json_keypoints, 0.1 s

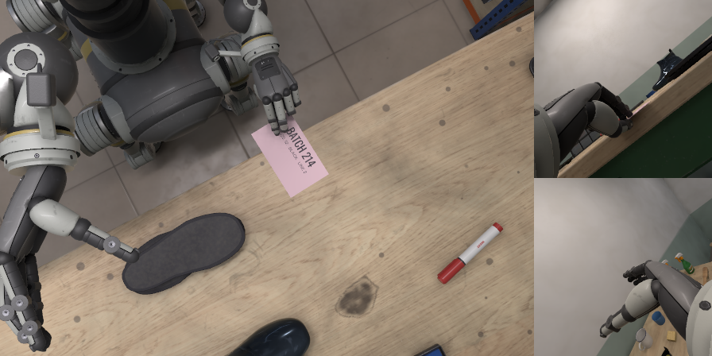R 524 -83 505, 96 29 0, 28 -95 16, 81, tips 13 -10 103, 18 89 104, 3 90 105, -11 90 102, -24 88 86. L 414 168 6, 81 -11 -57, -57 7 -82, 1, tips 13 -31 103, 20 -43 105, 6 -45 104, -8 -34 51, -18 -34 46. Camera 534 84 998, -5 3 -100, 46 89 0
{"right": {"points": [409.0, -117.2, 504.9, 509.8, -35.4, 496.6, 538.2, -130.6, 512.5], "thumb": [12.5, -10.4, 103.3], "index": [17.7, 89.0, 104.3], "middle": [3.3, 89.6, 105.3], "ring": [-10.5, 89.9, 102.2], "little": [-23.6, 87.8, 85.8]}, "left": {"points": [316.9, 180.7, 74.7, 408.5, 168.7, -2.7, 420.3, 167.2, 14.4], "thumb": [12.9, -30.6, 103.4], "index": [19.7, -43.3, 105.4], "middle": [6.0, -44.7, 104.3], "ring": [-8.4, -33.6, 51.0], "little": [-17.7, -33.9, 45.9]}}

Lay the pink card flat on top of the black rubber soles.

{"right": {"points": [409.1, -117.2, 504.9, 509.9, -35.4, 496.7, 538.3, -130.6, 512.6]}, "left": {"points": [319.6, 180.6, 82.3, 410.8, 168.7, 4.6, 422.3, 167.3, 20.9], "thumb": [13.6, -41.8, 99.5], "index": [17.9, -35.8, 102.4], "middle": [5.1, -38.8, 101.6], "ring": [-8.3, -33.6, 49.0], "little": [-17.7, -33.9, 43.9]}}
